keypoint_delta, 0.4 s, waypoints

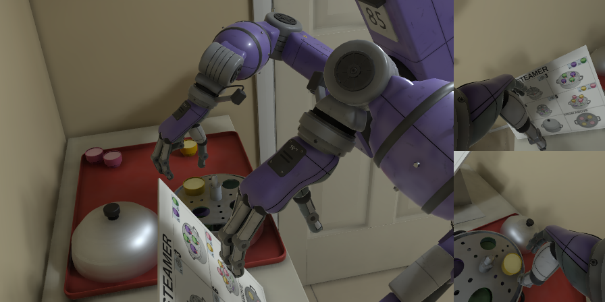R -127 565 892, 0 100 0, -91 0 -41, 56, tips 15 11 125, 24 82 125, 6 83 126, -10 40 63. L 27 419 484, 0 100 0, 92 0 40, 96, tips 15 12 123, 21 -106 124, 4 -106 125, -13 -107 122. Base. Camera 693, -4 51 86, 100 7 0

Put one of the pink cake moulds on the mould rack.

R385517623504499505498500496t500499500i500500500m500500499r500500503 L500500501499500499499500499i500499499 B500500500
